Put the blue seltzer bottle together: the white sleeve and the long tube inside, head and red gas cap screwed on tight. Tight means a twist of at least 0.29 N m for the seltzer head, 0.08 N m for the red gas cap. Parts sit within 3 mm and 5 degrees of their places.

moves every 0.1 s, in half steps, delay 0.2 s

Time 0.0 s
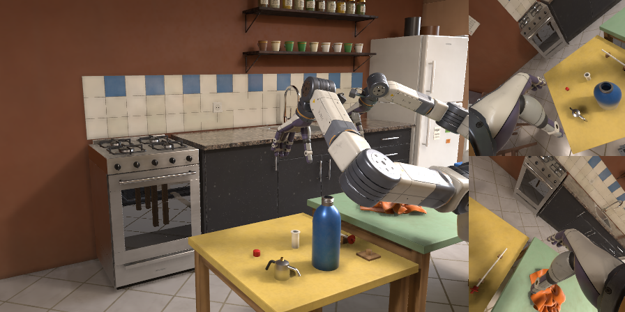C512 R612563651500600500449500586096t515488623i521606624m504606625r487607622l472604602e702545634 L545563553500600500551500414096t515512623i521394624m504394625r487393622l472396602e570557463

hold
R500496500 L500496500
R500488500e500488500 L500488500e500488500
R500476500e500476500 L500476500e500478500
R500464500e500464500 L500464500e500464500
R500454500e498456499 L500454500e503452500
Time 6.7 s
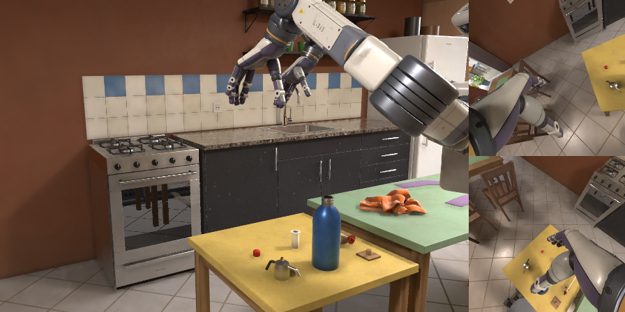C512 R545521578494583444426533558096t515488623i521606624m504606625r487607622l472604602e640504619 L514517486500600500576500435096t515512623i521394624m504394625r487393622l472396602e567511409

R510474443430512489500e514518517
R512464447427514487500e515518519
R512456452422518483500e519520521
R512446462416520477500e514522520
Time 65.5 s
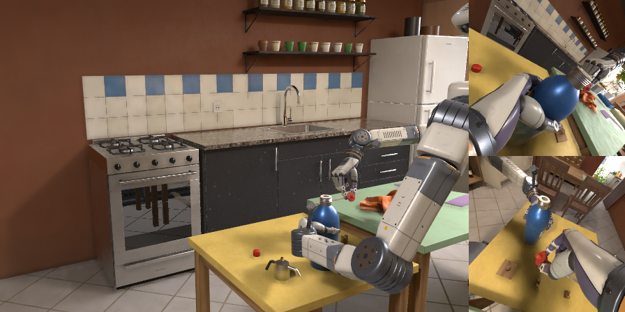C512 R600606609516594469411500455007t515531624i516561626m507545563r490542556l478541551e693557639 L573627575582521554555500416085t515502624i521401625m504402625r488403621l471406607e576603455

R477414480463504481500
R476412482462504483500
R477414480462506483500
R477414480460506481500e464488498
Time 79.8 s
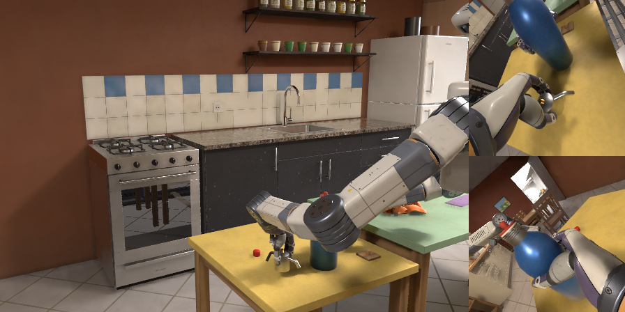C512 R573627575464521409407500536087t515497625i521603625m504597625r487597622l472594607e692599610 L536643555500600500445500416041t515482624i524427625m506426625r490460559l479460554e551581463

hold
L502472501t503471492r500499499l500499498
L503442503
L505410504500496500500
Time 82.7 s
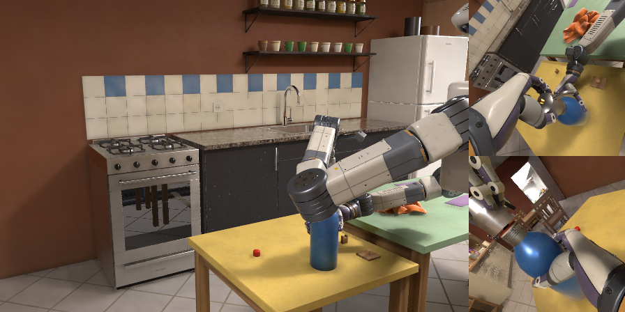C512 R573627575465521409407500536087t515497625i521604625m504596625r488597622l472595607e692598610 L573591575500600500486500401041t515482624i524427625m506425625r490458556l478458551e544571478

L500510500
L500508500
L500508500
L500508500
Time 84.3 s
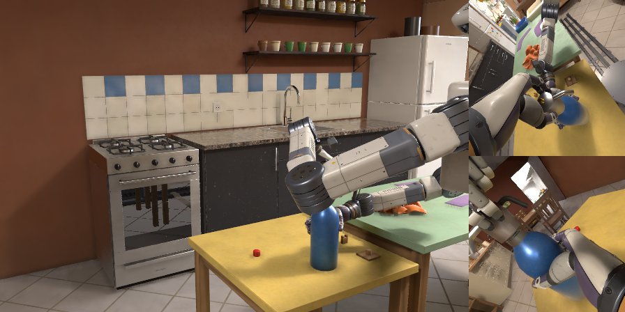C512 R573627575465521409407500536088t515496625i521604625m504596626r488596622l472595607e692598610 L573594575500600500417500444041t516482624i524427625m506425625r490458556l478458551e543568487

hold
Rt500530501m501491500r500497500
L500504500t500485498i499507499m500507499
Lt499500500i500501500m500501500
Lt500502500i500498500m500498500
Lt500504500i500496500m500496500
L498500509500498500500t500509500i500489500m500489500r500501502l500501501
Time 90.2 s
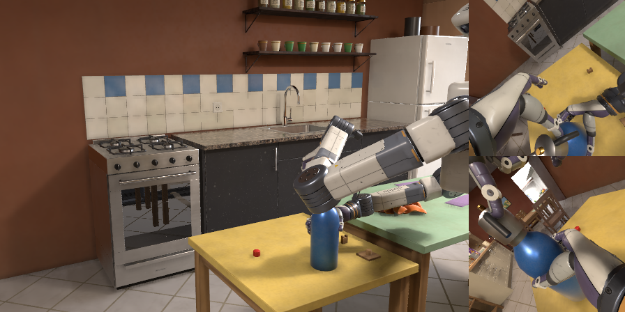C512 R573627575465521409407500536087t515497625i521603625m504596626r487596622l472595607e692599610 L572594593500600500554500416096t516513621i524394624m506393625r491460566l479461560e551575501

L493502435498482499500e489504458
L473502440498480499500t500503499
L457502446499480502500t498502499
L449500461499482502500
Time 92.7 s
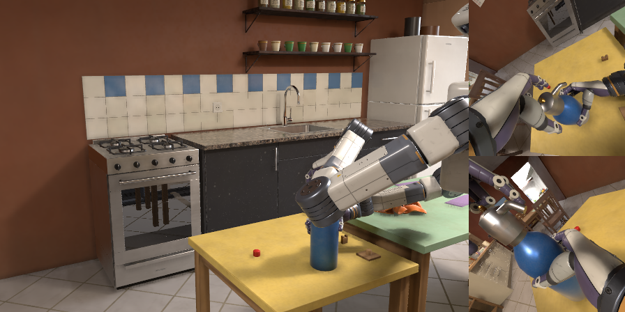C512 R573627575465521409407500536087t515497625i521603625m504596626r487596622l472595607e692599610 L573596575500600500573500432085t515503624i524404626m506402625r491460566l479461560e551579492

Lt500493500i500504500m500505500
Lt500493500i500504500m500505500
Lt500494500i500504500m500505500
Lt500494500i500504500m500505500
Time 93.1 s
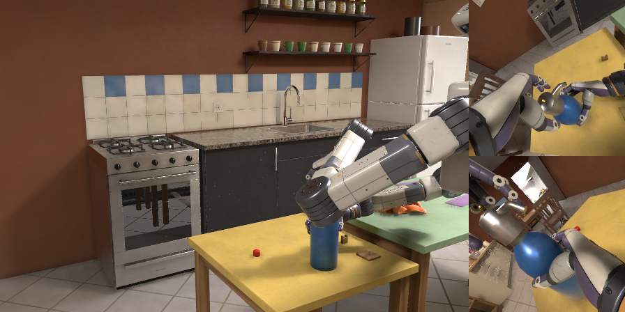C512 R573627575465521409407500536087t515497625i521603625m504596626r487596622l472595607e692599610 L573596575500600500573500432072t515495624i524409626m506408625r491460566l479461560e551579492

Lt500495500i500504500m500505500
Lt500495500i500504500m500505500
Lt500495500i500504500m500505500
Li500504500m500505500
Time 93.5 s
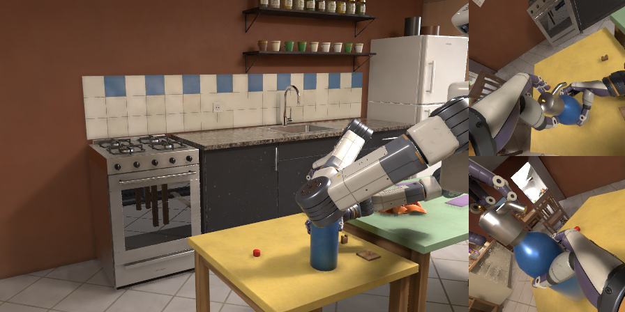C512 R573627575465521409407500536087t515497625i521603625m504596626r487596622l472595607e692599610 L573596575500600500573500432060t515489624i524413626m506414625r491460566l479461560e551579492

Lt500496500i500505500m500505500
Lt500497500i500505500m500505500
Lt500496500i500505500m500505500
Li500505500m500505500
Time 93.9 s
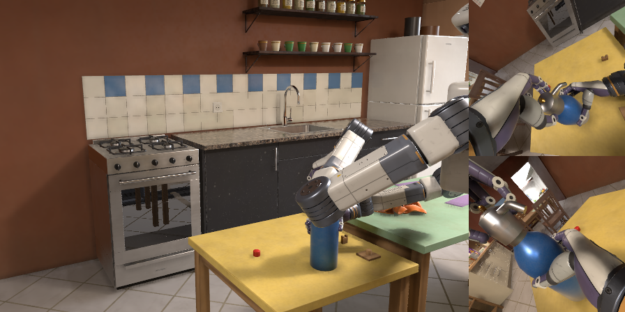C512 R573627575465521409407500536087t515497625i521603625m504596626r487596622l472595607e692599610 L573596575500600500573500432050t515484624i524419626m506420625r491460566l479461560e551579492

Lt500501500i500505500m500505500
L500500500500506500500i500505500m501500500e492492493
L500502500500536500500t501494499i500503499m500503499
L501502498500572500500t501482497i499508498m500508497r500499498l500500498
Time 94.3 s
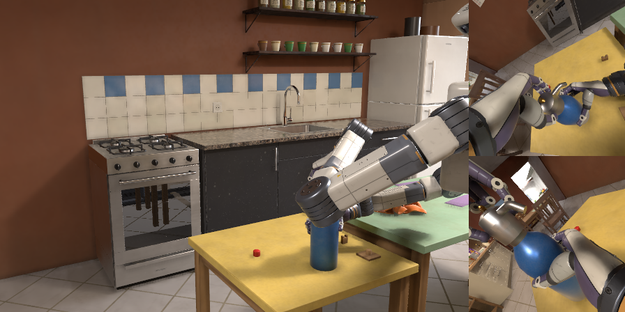C512 R573627575465521409407500536087t515497625i521603625m504596626r487596622l472595607e692599610 L573596575500600500573500431046t515485624i524424626m506423626r491460566l479461560e551578491

L500500497500592500500t502472493i499513497m499514496r500500497l500500497
L498498499501596498500t501471493i499514497m500514496
L498498499501596498500i499515497m500516496r499500497l501500497
L500498500501598498500t501472493r499500497
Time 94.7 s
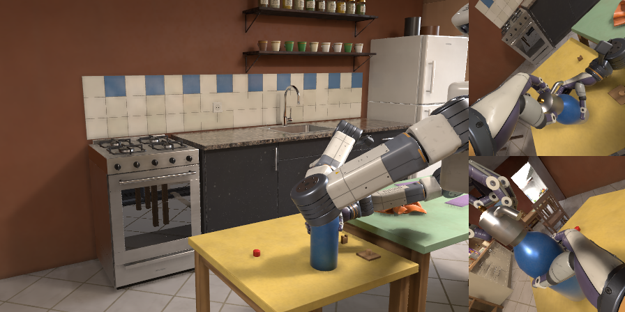C512 R573627575465521409407500536087t515497625i521603625m504596626r487596622l472595607e692599610 L573596575500600499526499403041t516481624i524425625m506424625r491460563l479461557e545573480

L500498500501598498500i498515497l501499498
L500498500503596497500r500499497l500500498
L500498500503596497500
L499498502501596498500t501471492r500499497l500500498
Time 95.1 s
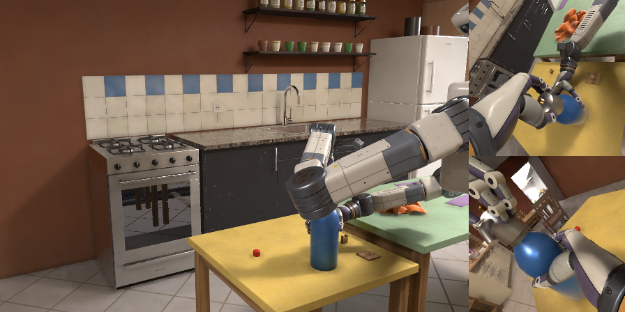C512 R573627575465521409407500536087t515497625i521603625m504596626r487596622l472595607e692599610 L573596575500600499461499408041t515481624i524426625m506425625r490460560l479460554e542568477

L499498502501592498500
L500498500501584498500
L500498500501570498500r500499499l500499499
L502498501500558500500
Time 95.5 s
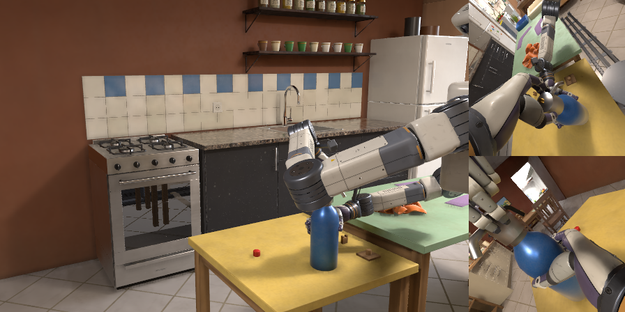C512 R573627575465521409407500536087t515497625i521603625m504596626r487596622l472595607e692599610 L573596575500600500415500448041t516481624i524426625m506425625r490459557l479460552e542566487

L502498501500546500500
L501498498500534500500t497471491m500514495r500499499l500499499
L501498498500522500500
Lt494470491l500499499
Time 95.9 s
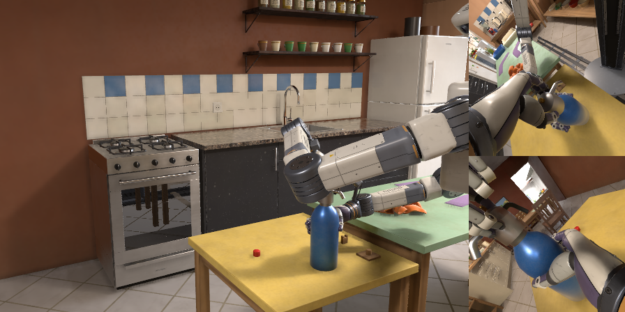C512 R573627575464521409407500537087t515497625i521603625m504596626r487596622l472595607e692599610 L573596575500600500402500478040t520482624i523426625m505426625r490458557l478459552e544564495

hold
Lt492471492m501513496
hold
L501498498501514498500
L501498498501536498500t491470491r499499500
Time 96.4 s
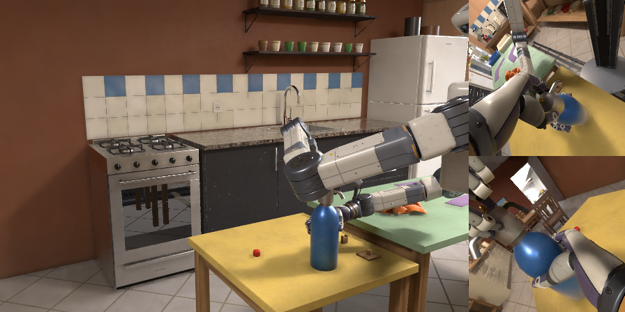C512 R573627575464521409407500537088t515497625i521603625m504596626r487596622l472595607e692599610 L573596575500600499402500481040t520482624i523426625m505426625r490458556l478458551e544564495

L500498500500542500500
L502498501498528499500t490470491i500514497
Ri500491502m499490499r501495500
Lt487470491
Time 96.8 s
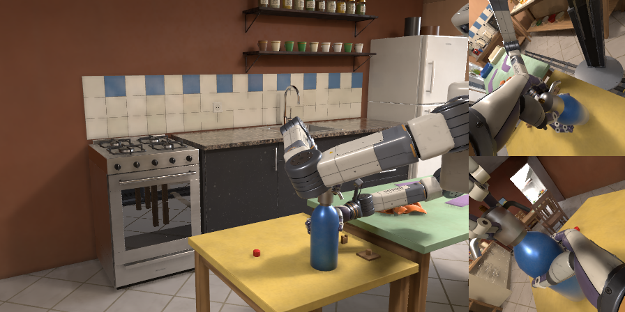C512 R573627575463521409407500538088t516497625i521603625m504596626r487596622l472595607e692599609 L573596575500600500400500500040t521481624i523426625m505426625r489457556l478458551e545563500

hold
Lt495478495i499510498m502510497
Rt498532500r501494501 Lt496492499i500503500m501503499
Lt500501500i500499500m500499500
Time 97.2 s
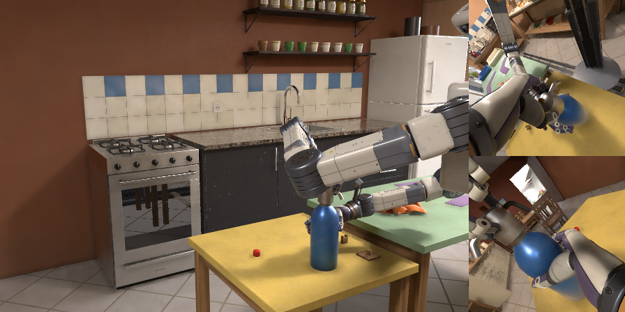C512 R573627575463521410407500538088t516497625i521604625m504596625r488596622l472595607e692599609 L573596575500600499400500500041t521482624i524426625m505426625r489457556l478458551e545563500

Lt499503500i500497500m499497500
L500496500500502500500t499504500i500495500m499495500
Rr500495500 L500474500t496516500i500483500m500483500r500502503l501502504
L494448500t494518499i500485500m501484500r500501503l500501503e490470505
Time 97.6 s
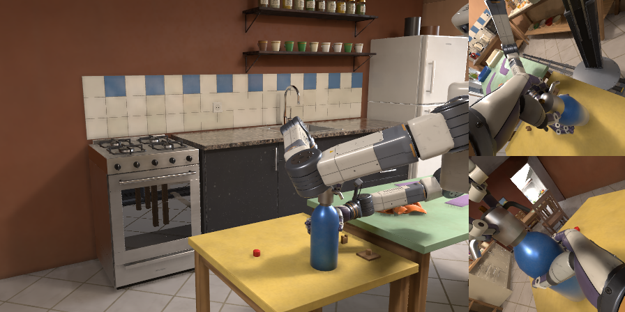C512 R573627575464521409407500537088t515497625i521604625m504596625r488596622l472595607e692599610 L573595575500600500400500501047t522485624i524423625m504423626r489457556l478458551e545563501

L474432509500490500500t495511500i500490500m502489500r500502506l501502506
L449436519500476500500t497502500r500501503
L428456525500466500500r500500502l501500502
L417476528500462500500r500500502l500500502
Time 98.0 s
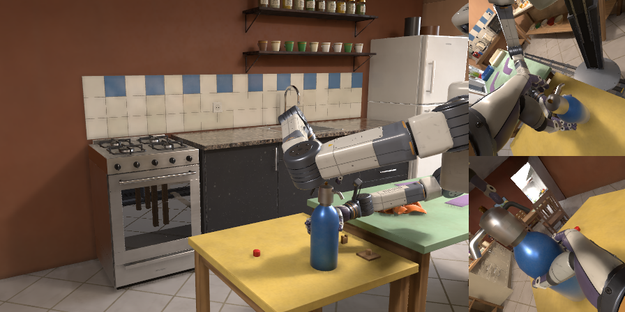C512 R573627575465521409407500536088t514497625i521604625m504596625r488596622l472595607e692599610 L568584576500600500400500494077t516500624i524408625m506408626r490459562l478461556e543556502

L416490530500460500500
L417494531500458500500r500500502l500501502
L423506528502458501500r500500502l501500502
L430520526500458503500
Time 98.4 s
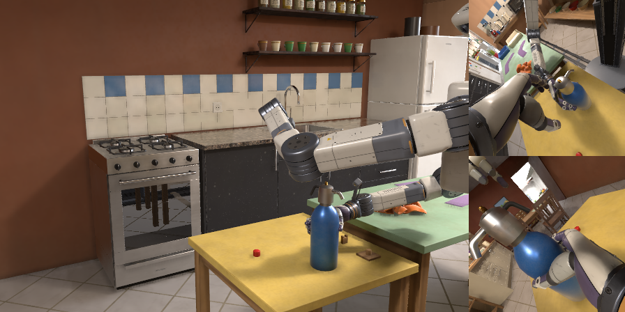C512 R573627575465521409407500536088t514497625i521604625m504596625r488596622l472595607e692599610 L552581582501600499405501468075t515499625i524408626m506408626r490459564l478461558e542552502

L442542521500458503500e498508490
L453562517500460500500r500501501e500518482
L460576513500460500500
L463582513502460501500
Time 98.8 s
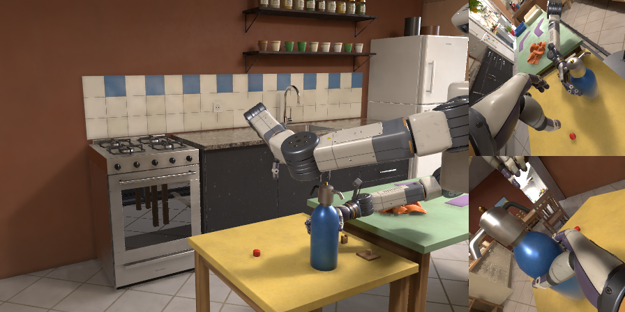C512 R573627575465521409407500536088t514497625i521604625m504596625r488596622l472595607e692599610 L540588587501600499419500442075t515499625i524408626m506408626r490459565l479461560e542554501

L464584514502458501500
L465582512502458501500
L465582512502460501500
L465584512502460501500
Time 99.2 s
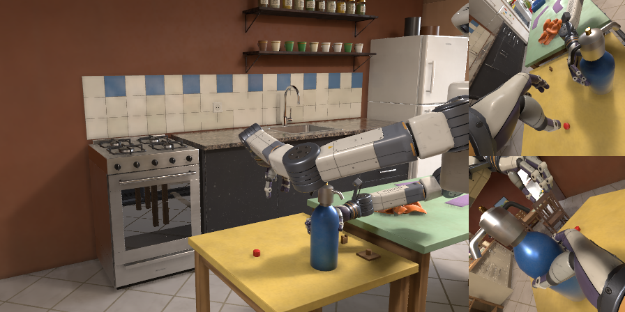C512 R573627575465521409407500536088t514497625i521604625m504596625r488596622l472595607e692599610 L532604590501600500438500421075t515499625i524408626m506408626r490460566l479461560e543561498

L464584514500458500500
L464582514500458500500
L464582514500460503500
L465584512500460503500e516524509
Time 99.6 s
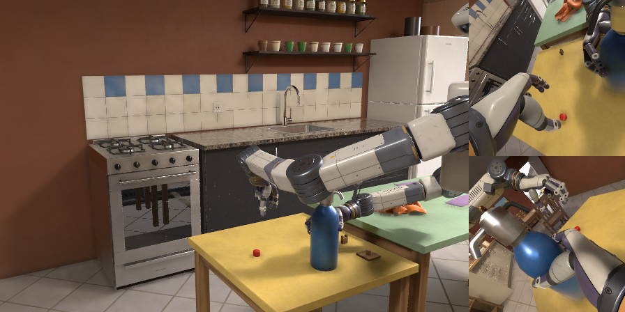C512 R573627575465521409407500536088t514497625i521604625m504596625r488596622l472595607e692599610 L525621592501600499463500407075t516499625i524408626m506408626r490460566l479461560e546567498

L468592512502462501500e520524517
L474598512500468500500
L483590507500480500500
Rt500532501m501490500 L493570505500490503500
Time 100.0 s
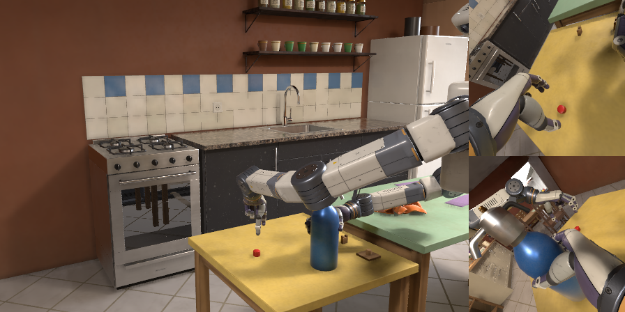C512 R573627575465521409407500536088t514497625i521604625m504596625r488596622l472595607e692599610 L518639595501600500488500401075t516499625i524408626m506408626r490460566l479461560e551573502

L499542502
hold
hold
L500500500
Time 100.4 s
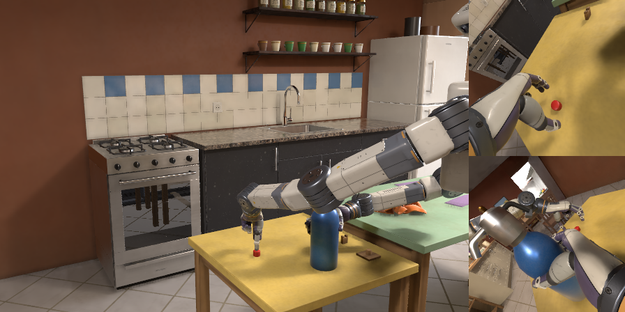C512 R573627575465521409407500536088t515497625i521604625m504596626r488596622l472595607e692599610 L518648595500600500492500400075t516499625i524408626m506408626r490460566l479461560e554575506

hold
L500510500t499489500i500511500m500511500
L500530503501500498500
L502544504t500489500i500511500m500512500
L502546501t500497500
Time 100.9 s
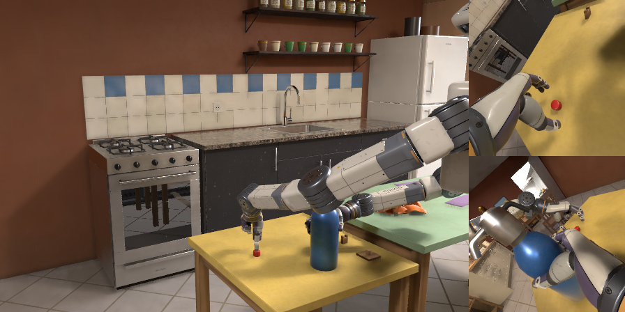C512 R573627575465521409407500536088t515497625i521604625m504596626r488596622l472595607e692599610 L518649595500600500492500400065t515494625i524414626m506413626r490460566l479461560e556576508

L500532500t500497500i500504500m500504500
L500516500t500497500
hold
L500500500t500497499i500503499m500503499
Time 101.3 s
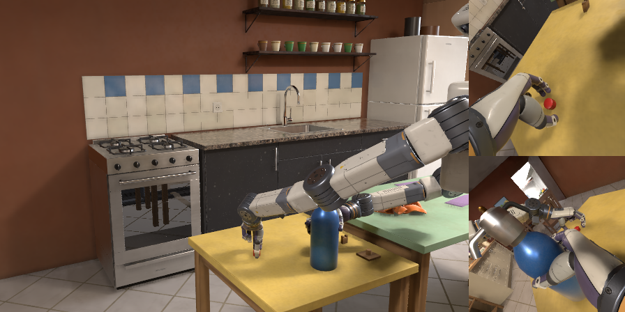C512 R573627575465521409407500536088t515497625i521604625m504596626r488596622l472595607e692599610 L518657595501600500492500400050t515487625i524422626m506422626r490460566l479461560e560576515

Rt501532501 Lt500499500i499500500m500500499
Li500499500
Lt500496500i500504500m500505500
Lt500495500m500504500
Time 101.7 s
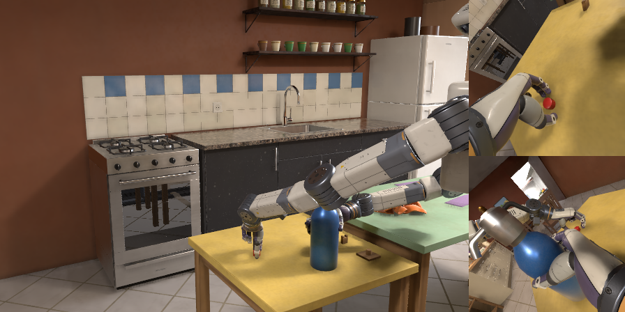C512 R573627575465521409407500536088t515497625i521604625m504596626r488596622l472595607e692599610 L518657595500600500492500400046t515484624i523423625m506423625r490460566l479461560e560576514

Lt500495500i500505500m500504500
Lt500496500i500504500m500504500
Lt500496500i500504500m500504500
Lt500496500i500505500m500504500
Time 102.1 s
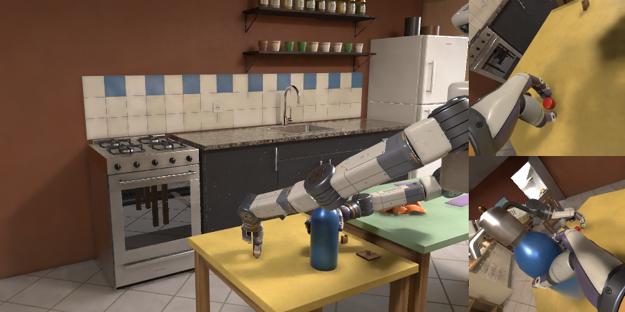C512 R573627575465521409407500536088t515497625i521604625m504596626r488596622l472595607e692599610 L518657595500600500492500400035t515479624i524429625m506428625r490460566l479461560e560576514

Lt500496500i500504500m500504500
Lt500496500i500504500m500504500
Lt500496500i500505500m500504500
Lt500495500m500504500
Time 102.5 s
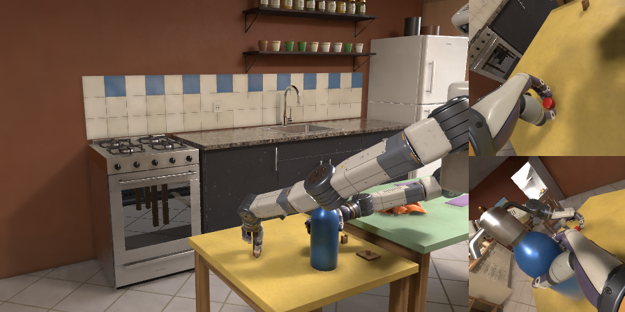C512 R573627575465521409407500536088t515497625i521604625m504596626r488596622l472595607e692599610 L518657595500600500492500400025t515474624i524434625m506434625r490460566l479461560e560576514

Lt500495500i500505500m500504500
Lt499500500i500505500m501500500
L500498500t500497499i500501500m500501500
L500488500t501490497i499503498m500504498r500500498l500500498
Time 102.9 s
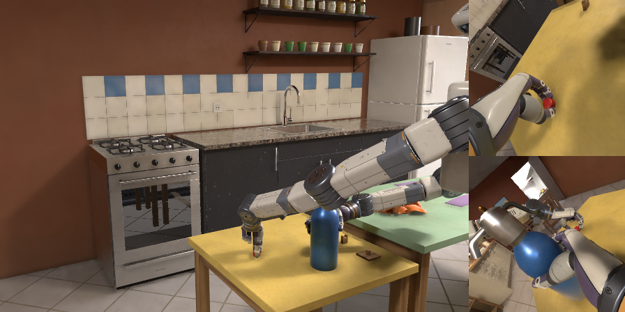C512 R573627575465521409407500536088t515497625i521604625m504596626r488596622l472595607e692599610 L518657595500600500492500400019t515472625i524439626m506436625r490460566l479461560e560576514

L498474499t502483495i499505498m499507497r500500497
L498460499t501487496i499505498m500506497l501500497
L500454500t501489497m500506498r500500497
L500466500r500500497l501499497
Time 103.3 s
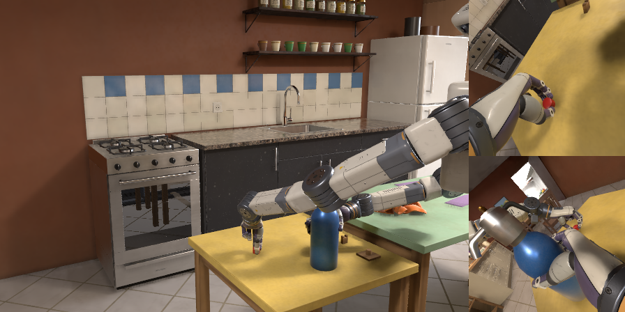C512 R573627575465521409407500536088t515497625i521604625m504596626r488596622l472595607e692599610 L518653595500600500492500400017t515469624i524439625m506436625r490460563l479461558e557576510

hold
Lr500500497l500500498
Lr500499497l500500498
hold
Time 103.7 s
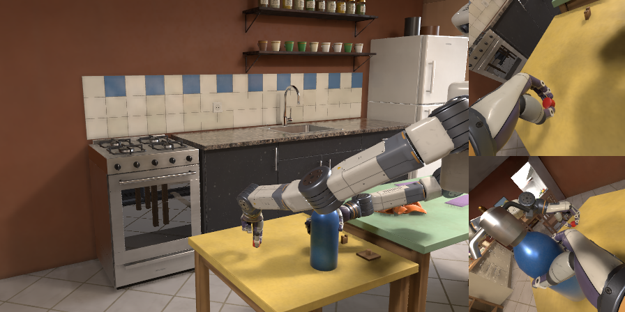C512 R573627575465521409407500536088t515497625i521604625m504596626r488596622l472595607e692599610 L518649595500600500492500400017t515469624i524439625m506436625r490460560l479460555e555576506

L500486500r500499498l500499498
L503460500
L508430497500496500500e467480453
L518408492500488500500r500499499l500499499e456472435
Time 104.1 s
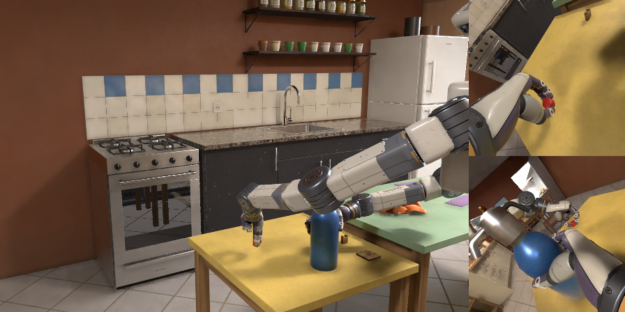C512 R573627575465521409407500536088t515497625i521604625m504596626r488596622l472595607e692599610 L518645595500600500492500400017t515469624i524439625m506436625r490459558l478459552e554575505

L530396487500480500500t501488497i499506498
L543394484500474500500t502487496i499507498m500507497r500499499l500499499
Rt502532501m499490500r500494501 L551396484500470497500t502485496m499508497r500499499
L553396482500468497500t502484495i498508498
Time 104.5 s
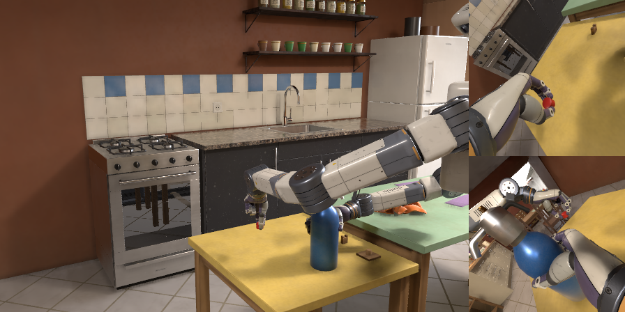C512 R573627575465521409407500536088t515497625i521604625m504596626r488596622l472595607e692599610 L523626593499600500504500400016t515469624i524439625m506436625r490458557l478458552e545570491

L553398482500466497500
L553396482498466499500m500508497
L553396482498466499500
L553396482498468499500
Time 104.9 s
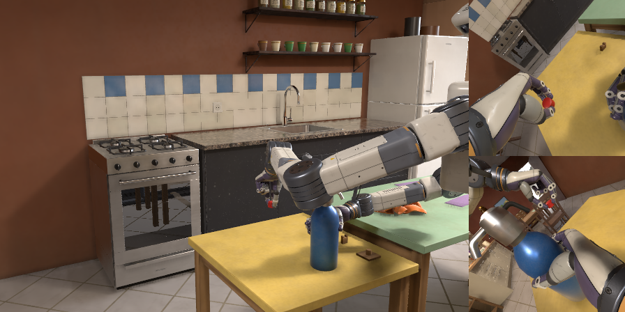C512 R573627575465521409407500536088t515497625i521604625m504596626r487596622l472595607e692599610 L533606589500600500526500404016t515469624i523439625m506437625r490457556l478458551e541564483

Rr500495501 L554400481498466499500
L560406480498466499500e490464518
L575422475498466499500
Rm500490500r500496500 L591452468498466499500
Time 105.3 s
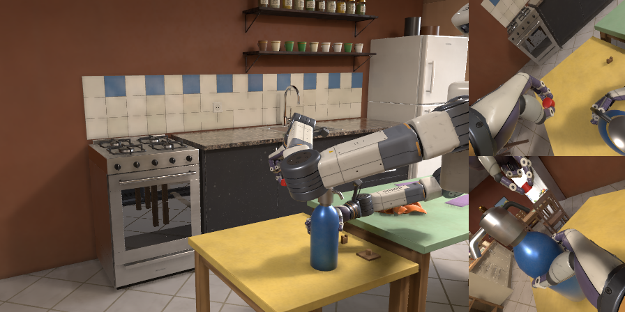C512 R573627575465521409407500536088t515497625i521604625m504596626r487596623l472595607e692599610 L544586585500600501548501412016t515469624i523439625m506437625r490457556l478458551e539558484

L604480463498466499500
L607496463498466499500
L593510469498472499500
L569524478498480499500
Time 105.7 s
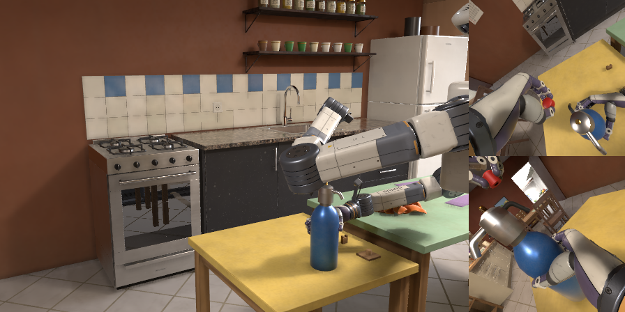C512 R573627575465521409407500536088t515497625i521604625m504596626r487596622l472595607e692599609 L563579578500600501567501426016t515469624i523439625m506437625r490457556l478458551e540558491

L540526487497488497500
L518516494
hold
hold
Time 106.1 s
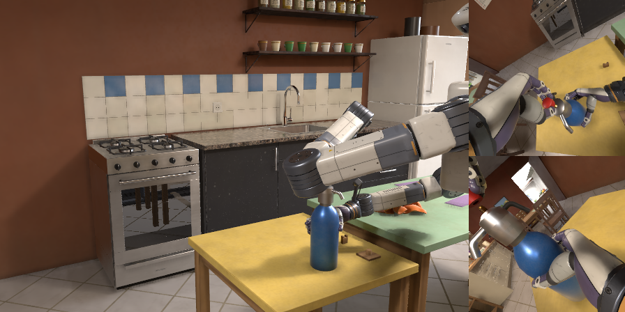C512 R573627575465521409407500536088t515497625i521604625m504596626r487596622l472595607e692599609 L573583575500600501575500433016t515469624i523439625m506437625r490457556l478458551e543562495

hold
L500504503t501485495i499508497
L502508504e499496502
L503510503
L502508501
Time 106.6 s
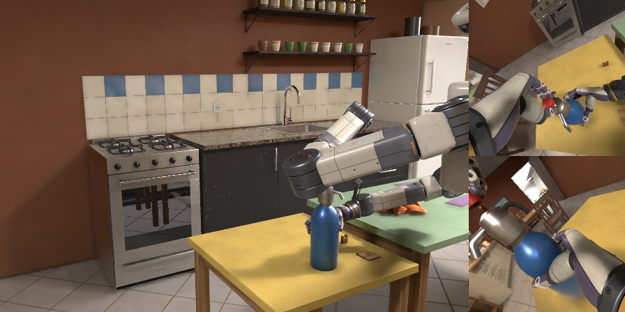C512 R573627575465521409407500536088t515497625i521604625m504596626r487596622l472595607e692599609 L573583575501600500574499433016t515469624i524439625m506437625r490457556l478458551e543562495

L500506500502500501500
Rt501532501r500495501 L500506500
L500506500
L500506500
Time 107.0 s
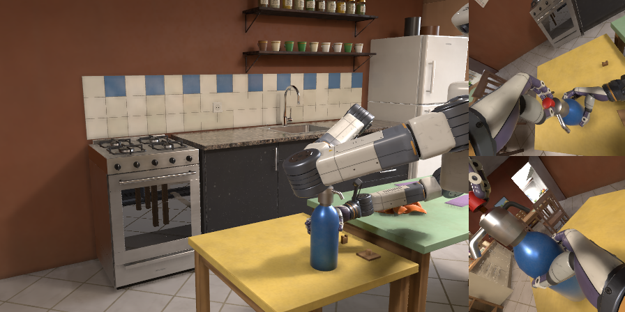C512 R573627575465521409407500536088t515497625i521604625m504596626r487596622l472595607e692599610 L573585575500600501574500433016t515469624i524440625m506437625r490457556l478458551e543562495

hold
hold
hold
L500502500
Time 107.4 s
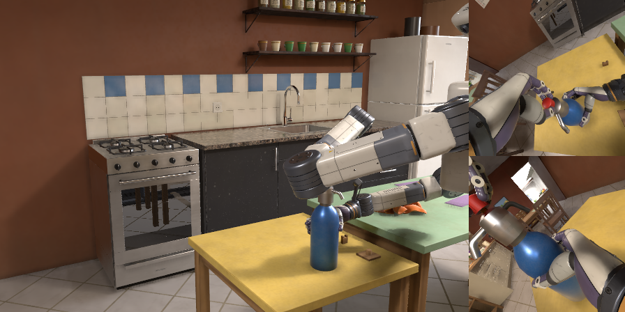C512 R573627575465521409407500536088t515497625i521604625m504596626r487596623l472595607e692599610 L573586575500600501574500433016t515469624i524440625m506437625r490457556l478458551e543562495

L500504500
L500504500
L500504500500502500500
L500504500499512502500
L500504500497528500500
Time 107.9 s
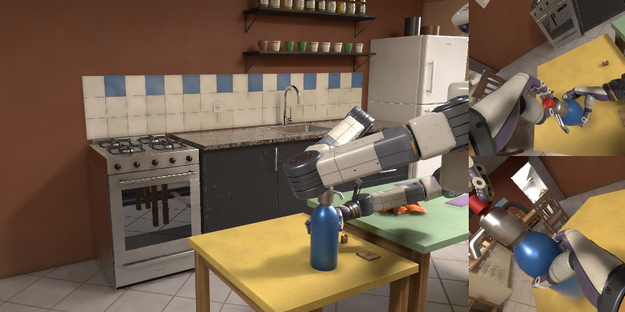C512 R573627575465521409407500536088t515497625i521604625m504596626r487596623l472595607e692599610 L573586575500600501574501433016t515469624i524440625m506437625r490457556l478458551e543563495

L501504498497560500500
L501504498497588500500
L501504496500604500500
L500504497501610498500
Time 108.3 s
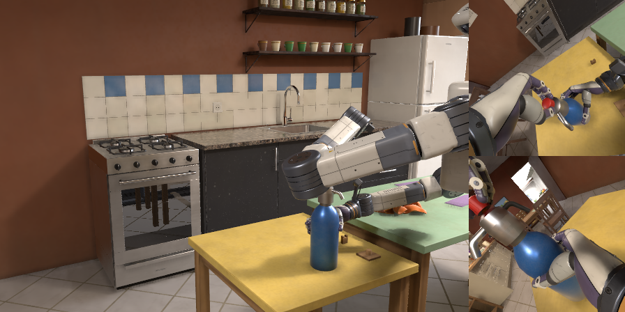C512 R573627575465521409407500536088t515497625i521604625m504596626r487596623l472595607e692599610 L573586575499600499546499411016t514469624i524440625m506437625r490457556l478458551e540561486

L500504497501610498500
L500504497500610497500
Rt500532500r500496500 L498502499500608497500
L498502499501608498500
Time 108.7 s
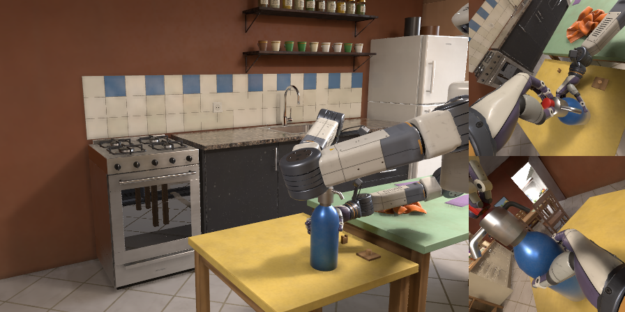C512 R573627575465521409407500536088t515497625i521604625m504596626r487596623l472595607e692599610 L573586574499600499473499404016t514469624i524440625m506437625r490457556l478458551e538557477

L500504500501610498500
L500502500500612500500
L500502500498610499500
L500502500498610499500
